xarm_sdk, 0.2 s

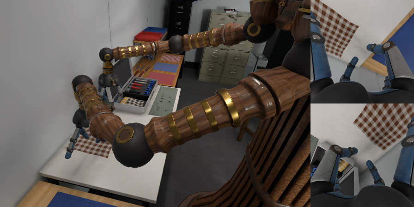R 819 -265 1014, -1 0 -100, 99 -10 -1, 46, tips 0 -33 179, 146 0 158, 0 33 179, -146 0 157. L 765 86 1004, -1 0 -100, -98 21 1, 46, tips 0 33 179, 143 0 160, 0 -33 179, -146 0 157. Base. Camera 363 699 1640, 14 -84 -53, -98 -20 6
right.set_servo_cartesian([818.9, -265.2, 1014.1, -179.4, 0.0, 84.0])
right.set_gripper_position(199)
right.move_thumb(0.0, -32.7, 179.1)
right.move_index(146.0, 0.0, 157.6)
right.move_middle(-0.2, 32.7, 179.0)
right.move_ring(-146.0, 0.1, 157.3)
left.set_servo_cartesian([764.9, 85.8, 1003.6, 179.4, -0.2, -101.9])
left.set_gripper_position(198)
left.move_thumb(0.0, 32.6, 178.9)
left.move_index(143.3, 0.0, 160.0)
left.move_middle(0.3, -32.6, 178.9)
left.move_ring(-145.6, 0.0, 157.5)
base.move(0.0, 0.0, 0.0)

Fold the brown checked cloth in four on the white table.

right.set_servo_cartesian([836.4, -230.9, 1013.7, -179.8, 0.1, 81.5])
right.set_gripper_position(200)
right.move_thumb(0.0, -32.8, 179.1)
right.move_index(145.5, 0.0, 157.3)
right.move_middle(-0.2, 31.9, 179.0)
right.move_ring(-145.6, 0.1, 157.8)
left.set_servo_cartesian([788.6, 63.6, 1009.4, 180.1, 0.2, -100.9])
left.set_gripper_position(199)
left.move_thumb(0.0, 32.7, 178.9)
left.move_index(146.7, 0.0, 156.7)
left.move_middle(0.3, -32.7, 178.9)
left.move_ring(-145.7, 0.0, 157.4)
base.move(0.0, -0.2, 0.0)
